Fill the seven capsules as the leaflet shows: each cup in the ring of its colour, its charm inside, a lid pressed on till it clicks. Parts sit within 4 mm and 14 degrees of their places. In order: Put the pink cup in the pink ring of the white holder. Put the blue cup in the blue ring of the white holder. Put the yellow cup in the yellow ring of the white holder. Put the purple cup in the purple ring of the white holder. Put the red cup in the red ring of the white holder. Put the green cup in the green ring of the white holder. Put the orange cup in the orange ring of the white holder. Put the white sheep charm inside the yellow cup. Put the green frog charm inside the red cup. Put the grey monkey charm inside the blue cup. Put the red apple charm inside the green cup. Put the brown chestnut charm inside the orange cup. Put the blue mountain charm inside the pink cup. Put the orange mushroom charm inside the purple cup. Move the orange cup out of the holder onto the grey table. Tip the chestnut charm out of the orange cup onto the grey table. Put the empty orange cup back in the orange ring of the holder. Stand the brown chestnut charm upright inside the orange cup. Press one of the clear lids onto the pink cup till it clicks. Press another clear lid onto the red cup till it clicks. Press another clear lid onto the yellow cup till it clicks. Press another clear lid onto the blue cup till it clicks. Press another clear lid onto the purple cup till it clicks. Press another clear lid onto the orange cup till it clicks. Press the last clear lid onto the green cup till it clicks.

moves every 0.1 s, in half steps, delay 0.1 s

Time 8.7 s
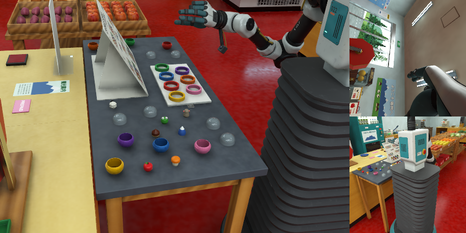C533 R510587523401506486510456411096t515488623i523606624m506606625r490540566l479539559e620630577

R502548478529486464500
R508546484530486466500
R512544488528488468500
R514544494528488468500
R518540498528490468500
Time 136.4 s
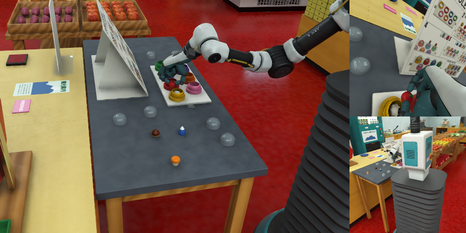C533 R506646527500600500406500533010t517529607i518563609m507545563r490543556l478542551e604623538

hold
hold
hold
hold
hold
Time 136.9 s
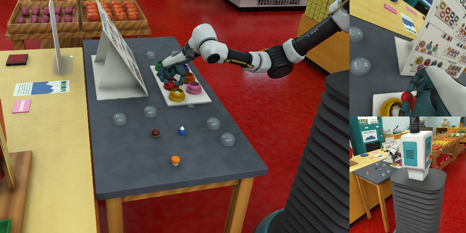C533 R506646527500600500406500533010t517529607i518563609m507545563r490543556l478542551e604622538

R500484514500504500500
R496474532500506500500
R491474564500510500500
R489488590500512500500
R487494606500512500500
R485496606500512500500
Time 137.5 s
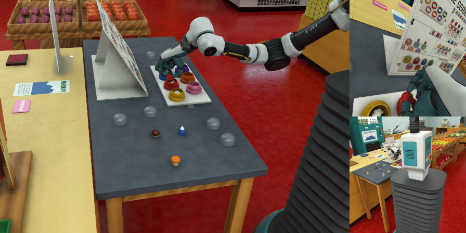C533 R504643541500600500408500540010t517529607i518563609m507545563r490543556l478542551e603615550

R485496604500512502500
R485498602500514502500
R485500602502514500500
R485502602502512500500
R487506600502512500500
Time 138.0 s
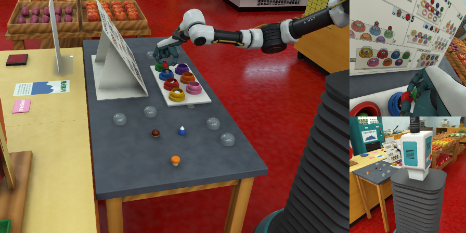C533 R499643568500600500413500550010t517529607i518563609m507545563r490543556l478542551e601605559

R487506590500510502500
R491504568500508502500
R495502546502506500500
R500500522502504500500
R502498506
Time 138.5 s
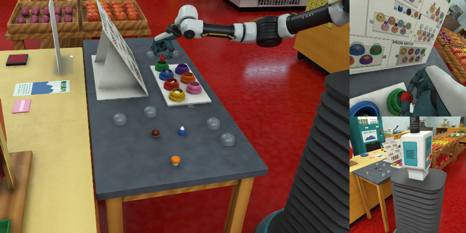C533 R496645587500600500417500556010t517529607i518563609m507545563r490543556l478542551e596601558

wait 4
R504494498
hold
hold
hold
R504508500
R504522498
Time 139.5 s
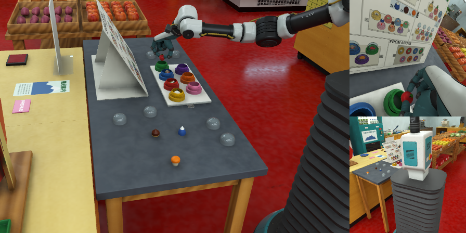C533 R496645587500600500417500556010t517529607i518563609m507545563r490543556l478542551e596601558

R504528498
R504520498
R504510498
R504502498t500503498i500496498
Rt500501499i500498499
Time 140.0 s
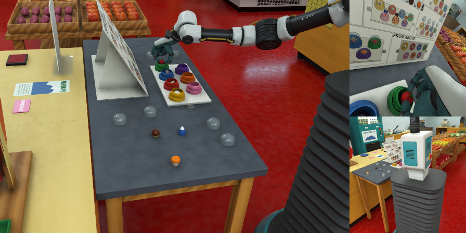C533 R496651587500600500417500556010t517529607i518563609m507545563r490543556l478542551e596603557

Rt500499500i500501500
Rt499496500i500503500
Rt500494501i500505500
Rt500497500i500505500m500499504r500500503l501498502
Ri499503499m500499506r500499504l500499503
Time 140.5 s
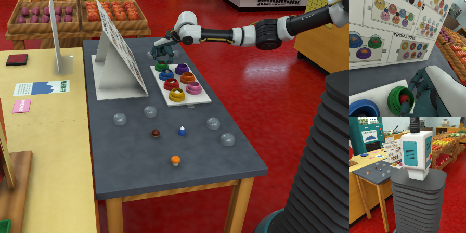C533 R496651587500600500417500556017t517524608i518567609m507545563r490543556l478542551e596603557

Rt500501499m500500506r500497504l501498506
Rm500500506r500498505l500499504
Rm500500505r500499505
Rm500499504l500500502
Rr500500502
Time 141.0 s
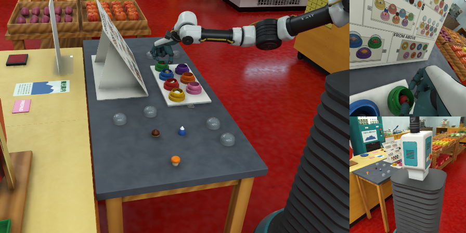C533 R496651587500600500417500556017t517525607i517569608m507544572r490540564l478539557e596603557

Rr500500502
Rl501500501
R504488492t500498500i500502500
R504470484500498502500l500500501
R503464458500496502500i500502500
R503476424500494500500
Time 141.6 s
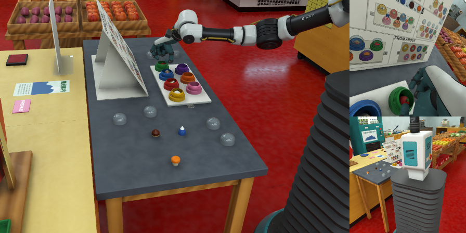C533 R496647583499600500417499555019t517523607i517571608m507543574r490540566l478539559e598603558

R501492394500494500500
R502496386500494500500
R502496386500494500500
R502496386500494500500
R502498386498494500500
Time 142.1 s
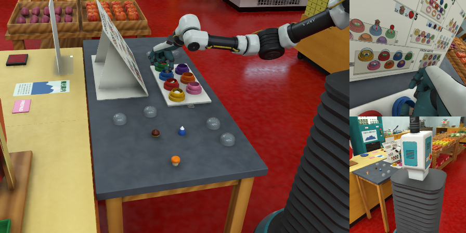C533 R496647556499600500414499551020t517523607i517571608m507543574r490540566l478539559e598612547

R502496388498494500500
R502496388500494500500
R502496388500494498500
R502496388500494498500
R502496388500494500500
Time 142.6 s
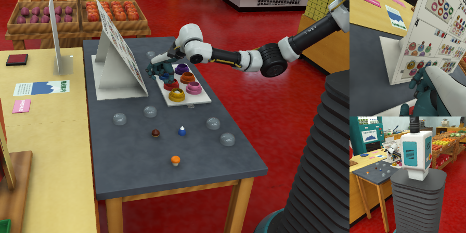C533 R496647530500600500412500547020t517523607i517571608m507543574r490540566l478539559e596618531

R502498388500494500500
R502498390500494500500
R502496390500494500500
R502498388500494502500
R502498388500494502500
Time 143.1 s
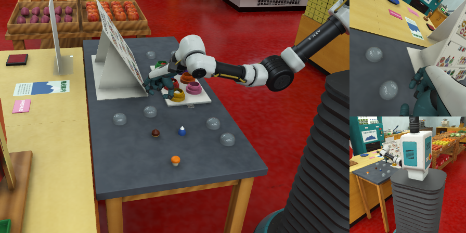C533 R495647498500600500409500542020t517523607i517571608m507543574r490540566l478539559e594620504

R502500388500494500500
R502502390500494500500
R501504394500494500500
R503504412
R503500434
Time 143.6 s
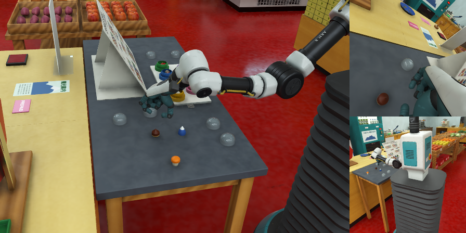C533 R495648472500600500407500537020t517523607i517571608m507543574r490540566l478539559e594615485

R503500462498498502500
R502498484
hold
R502496500500500500500
hold
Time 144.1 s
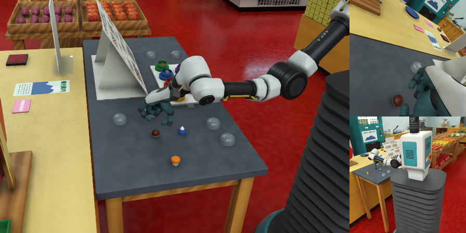C533 R495649467499600500407499537020t517523607i517571608m507543574r490540566l478539559e595614482

hold
hold
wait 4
R502512500
R502526500
R502536500502500498500
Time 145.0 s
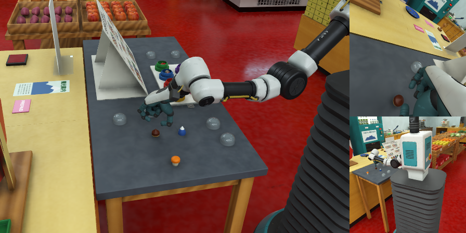C533 R495652467500600500407500537020t517523607i517571608m507543574r490540566l478539559e595614483

R500530498
R500524498
R502518500t500505500i500495500
R504510500
R504504500i500495500
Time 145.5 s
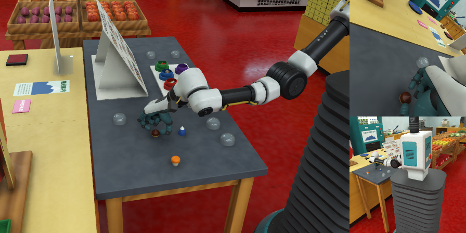C533 R495659467500600501407500537014t517526607i517568608m507543574r490540566l478539559e595614483

Rt500502500i501495500
Ri501495500
Rt500502500i500495500
Rt500500499i500499500
Rt500501499i500498499r500500499
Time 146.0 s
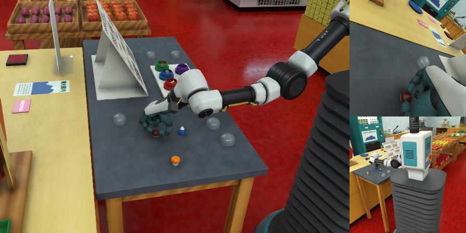C533 R495659467500600501407500537010t517528607i518563608m507543574r490540566l478539559e595614483

Rt501503498i501496497m500500497r500500497l501500497
hold
R502482500500504500500t500505498i501494497m500500497r500500497
R504458502500508500500i501494498m500500497r500500497l501500498
R508436522500514500500m500500497r500500497l501500498
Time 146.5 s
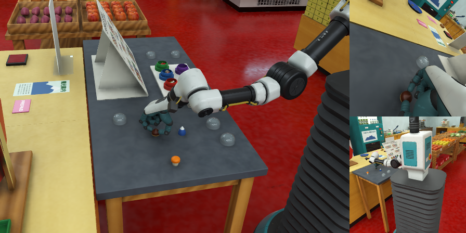C533 R495656467500600500408500539010t518529607i518563608m507543570r490540562l479539556e594613482

R521434556500518500500t500504498m500500497r500500497l500500498
R529444588500522500500m500500497r500500497l500500498
R535460604500522500500
R534472610500522500500m500500497r500501498l500501498
R536480613500522500500
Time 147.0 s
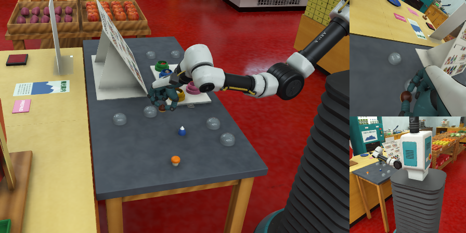C533 R501644489500600500416500555009t518529607i518563608m507543565r490540559l479540553e597620494

R536486611500522498500
R536492611500522498500m500501499r499501499l500501499
R536496611500522500500
R536496611502522500500
R538496615502522500500m500501499r500501499l500501499
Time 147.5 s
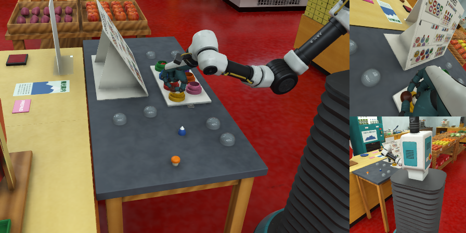C533 R510643517500600500429500570010t518529607i518563608m507544563r490541557l478541552e601625517

R536496613500522498500
R536500613500522498500
R536500613500524500500r500502499
R536504609500522500500
R535506604500520500500
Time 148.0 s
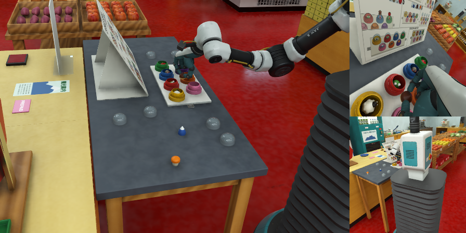C533 R519644546500600500444500583010t518529607i518563608m507545563r490543556l478542551e607620547

R531506590500518500500
R523504566500514500500
R513502540500508500500
hold
hold
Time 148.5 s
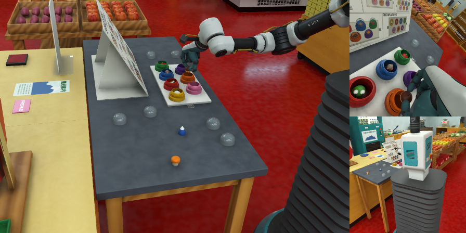C533 R523646561500600499452500588010t518529607i518563608m507545563r490543556l478542551e612610564

R502496498
hold
hold
R500510498502500500500
R500522498
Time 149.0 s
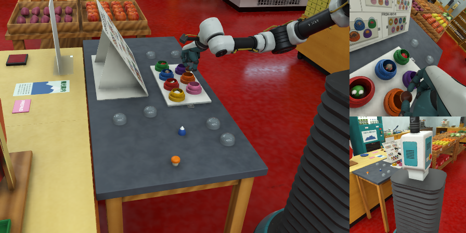C533 R523646561500600500452500588010t518529607i518563608m507545563r490543556l478542551e612611564

R500526496
R502520498
R502512498
Rt500503499i501495498
Rt500501499i500498499
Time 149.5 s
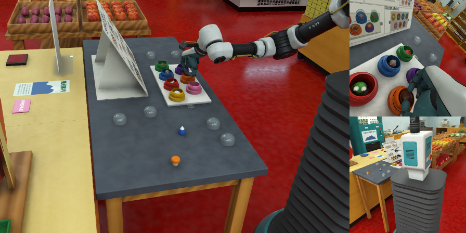C533 R523651561500600500452500588010t518529607i518563608m507545563r490543556l478542551e613614561

R502498498t500499500i500501500
Rt500496501i500504500
Rt500495501i500505500
Rt499498500i499504500m500499504r500498504l500498503
Rt500500499m500499506l500499503
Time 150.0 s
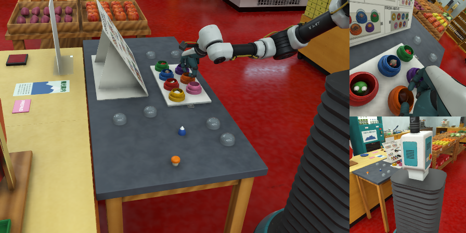C533 R523652561500600500452500588017t517525608i517568608m507545563r490543557l478542551e613614561

Rr500499504
Rm500500504r500500502l500500502
Rr500500502
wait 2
Rl501499501
hold
R500496498
hold
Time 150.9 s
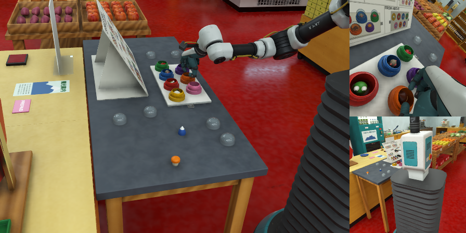C533 R523652561500600500452500588016t517525607i517568608m507544570r490542562l478540556e613614561

Rm500499501r500499501l500500501
Rm500499503r500500502l500500502
Rr500500502
Rm499500503r500500502l500500502
R502488492t500497500i500503500r500500502
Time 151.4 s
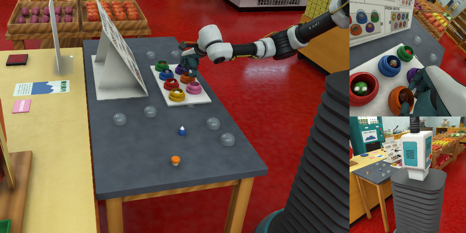C533 R523652561500600500452500588015t517525607i517568608m506543573r490541564l478540558e613614560

R500470480500498500500
R497466452500496500500t499497500r500499501
R495478418500494500500r500499501l501499501
R494492392500494500500
R492496382500494500500i500500499
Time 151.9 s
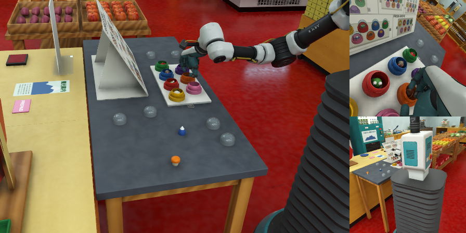C533 R522647546500600500449500586020t516522607i517571608m506543574r490540566l479539559e610622547

R490498380500494500500
R492498382500494500500
R494498384500494500500
R494496386500494500500
R492498384500494500500
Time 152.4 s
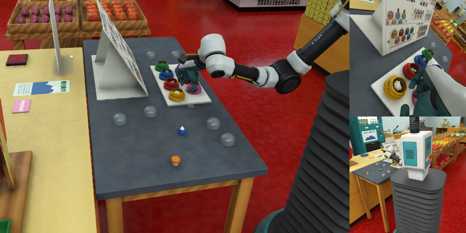C533 R520647516500600500445500583020t516522607i517571607m506543574r490540566l479539560e606629514

R492498384500494500500
R492500382500494500500
R494502382500494502500
R494506386500494502500
R494510392500494500500
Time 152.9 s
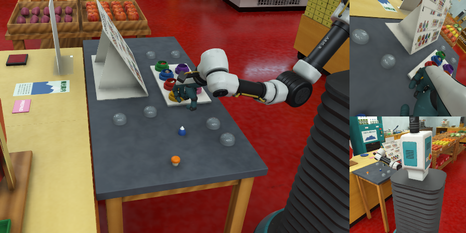C533 R517648487500600501441500580020t516522607i517571607m506543574r490540566l479539560e605625488

R495510408498494500500
R497508432
R499504460
R500500482
hold
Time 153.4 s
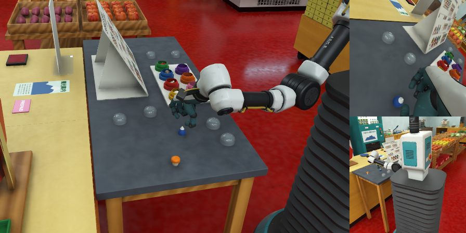C533 R516650471500600500438500579020t516522607i517571607m506543574r490540566l479539560e605620478

R504496500500498500500
hold
hold
R504512500
R504528500
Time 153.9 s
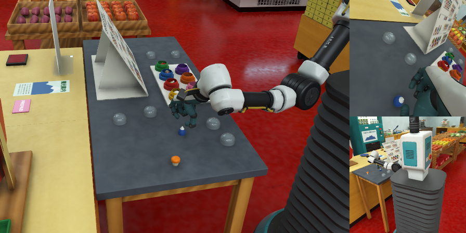C533 R516651471500600500438500578020t516522607i517571607m506543574r490540566l479539560e605621478

R504536502
R502532500500500502500
R504526500
R504520500t501505499i500495500
R502510500
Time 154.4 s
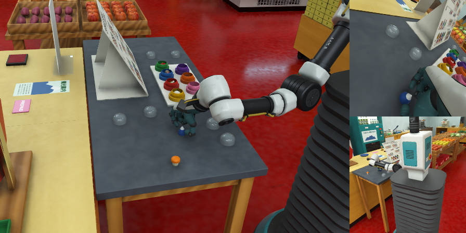C533 R516660472500600500438500578019t517523607i517570607m506543574r490540566l479539560e607622480

R502504500t501504500
Rt500502500i500495500
Ri501495500
Rt500502500i501495500
Ri500498500
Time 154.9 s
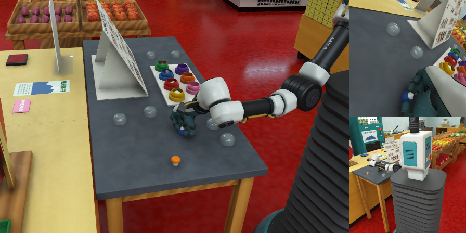C533 R516661472500600500438500578011t517527606i518564608m506543574r490540566l479539560e607622480

Rt500501499i500498499
Rt500504498i500496498m501500497r500500497l500500498
Rl501500497
R502484500t500505498i501494497m500500497r500500497
R502460500500498500500m500500497r500500497l501501497
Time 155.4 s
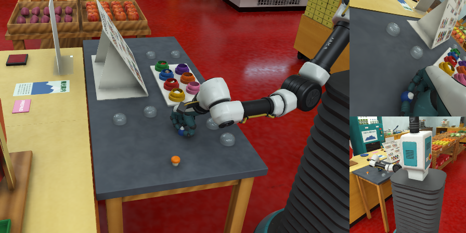C533 R516660472500600500438500578011t517528607i518564608m507543571r490540563l479539557e607622480

R506442520500496500500m500500497r500500497
R513438552500494500500m500500497r500500497l500500498
R519450586500494500500m500500497r500500497l500500498
R521462602500494500500
R520474608502492500500m500500497r500501497l500501498
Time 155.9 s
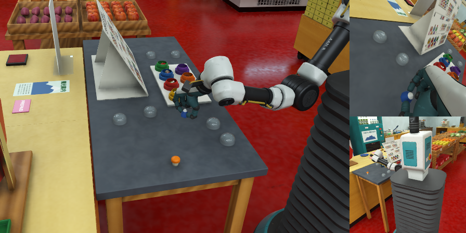C533 R519648487500600499434500575011t517528607i518564608m506543566r490540559l479540553e608627490

R522480608502492500500
R522486608500492500500
R523492606500494500500i501494498m500501498r499501499l500501499
R522496608502494498500
R522496610502494500500
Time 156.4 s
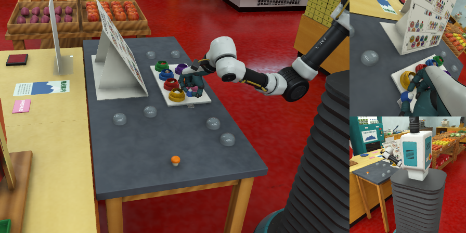C533 R524646515500600500429500571011t517528607i517564608m506544563r490541557l478541551e611632518

R523496606500494500500m500501500r500502499l500501499
R523496602500494500500
R519494584500494500500
R513494560500496500500
R509494536500496500500
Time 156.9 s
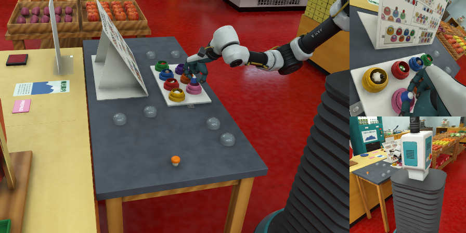C533 R529646539500600500426500567011t517528607i517564609m506545563r490543556l478542551e617621554

R504496514
hold
hold
hold
R502510500
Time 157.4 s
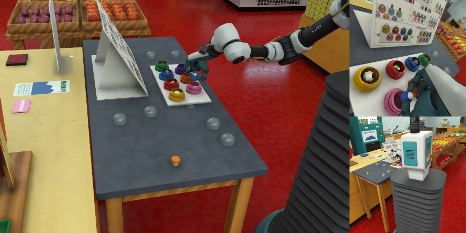C533 R529645540500600500425500566011t517528607i517564609m506545563r490543556l478542551e618619559

R502524500
R502528498
R500522498500500500500
R500512498
R500504498t500503499i501495498
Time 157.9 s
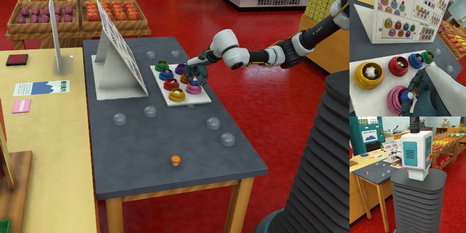C533 R529651541500600500425500566011t517528607i517564609m506545563r490543556l478542551e620621556

Rt500501499i500498499
Rt500499500i500501500
Rt500496501i500504500
Rt499495500i499505500
Rt499497500i499505500m500499504r500499502l500499501
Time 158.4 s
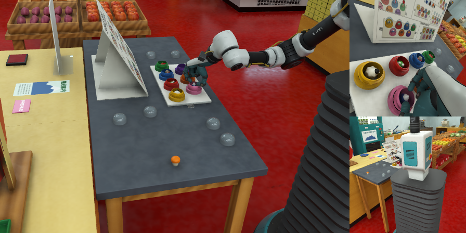C533 R529652541500600500425500566016t517525607i517568609m506545563r490543556l478542551e620622556

Rt500499499
Rl500499501
Rr500500502l500500501
Rm500500501l501500501
Rl501500501
Rr500499501l500500501
Rl500500501
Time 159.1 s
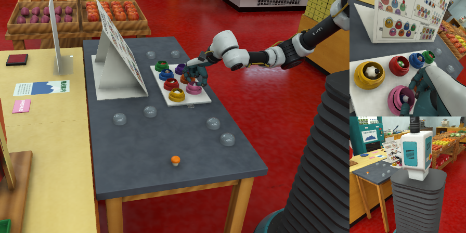C533 R529652541500600500425500566018t517524606i517570609m506544568r490541560l478541553e620622556

hold
R500488494500496500500t500498500i500502499m500500503r500500502l501498503
R500472488500488500500i500501499m500500505r500499505l501499504
R495466462500476500500m500500505l500500503
R489478426500468500500r500499503l500500503
R483492396500462500500m500500502r500500502
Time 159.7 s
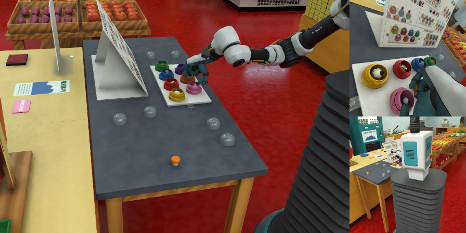C533 R528647533500600500416500555021t517522606i517571608m506544573r490540564l478540557e618623552

R482496386500460500500
R482496386500460500500
R482498388500460500500l500499501
R482498390500460500500
R484498390500460500500
